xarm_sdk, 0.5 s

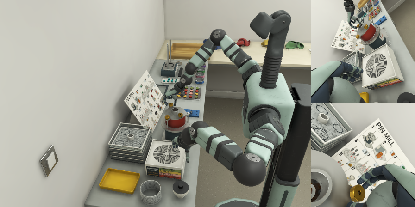R 523 -297 211, -2 0 -100, 99 -12 -2, 35, tips 13 16 104, 20 63 105, 5 63 105, -8 34 55. L 386 201 294, 0 0 -100, -50 87 0, 81, tips 13 11 103, 18 -89 104, 3 -90 105, -11 -90 102. Base. Camera 290 1048 1118, 20 -81 -55, -98 -20 -5
right.set_servo_cartesian([522.6, -296.5, 211.0, -179.1, 0.4, 83.2])
right.set_gripper_position(373)
right.move_thumb(12.7, 15.5, 104.2)
right.move_index(20.1, 63.5, 105.5)
right.move_middle(5.0, 63.4, 105.2)
right.move_ring(-8.0, 34.0, 55.3)
left.set_servo_cartesian([386.5, 200.7, 293.9, 179.9, 0.1, -150.3])
left.set_gripper_position(850)
left.move_thumb(12.9, 11.0, 103.1)
left.move_index(17.7, -89.2, 104.2)
left.move_middle(2.9, -89.9, 104.9)
left.move_ring(-11.0, -90.0, 101.8)
base.move(0.0, 0.0, 0.0)

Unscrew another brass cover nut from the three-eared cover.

right.set_servo_cartesian([522.2, -296.0, 213.0, -180.2, 0.8, 40.8])
right.set_gripper_position(372)
right.move_thumb(12.5, 15.4, 105.0)
right.move_index(20.1, 63.3, 105.5)
right.move_middle(5.1, 63.7, 105.3)
right.move_ring(-8.0, 34.0, 55.4)
left.set_servo_cartesian([386.8, 201.6, 293.6, 180.0, 0.1, -150.3])
left.move_thumb(13.0, 10.3, 103.3)
left.move_index(17.7, -89.6, 103.9)
left.move_middle(3.0, -90.1, 104.9)
left.move_ring(-10.9, -90.2, 101.8)
base.move(0.0, 0.1, 0.0)
